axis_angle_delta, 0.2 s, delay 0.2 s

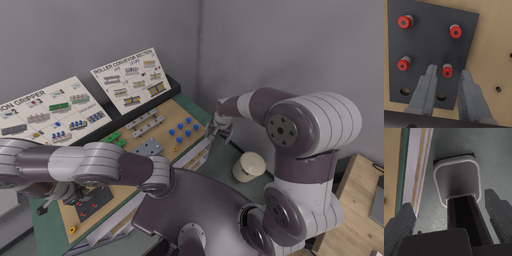R 347 36 1062, 0 0 -100, 0 -100 0, 94. L -124 547 907, 1 -1 -100, 43 90 0, 30. Base. Camera 5 30 1628, 51 21 -83, 38 -92 0

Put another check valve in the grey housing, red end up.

right position: 0.0 0.0 0.0
left position: 0.0 0.0 -1.5; rotation: 0.90 0.44 -0.04 0.1
base: 0.0 0.0 0.0
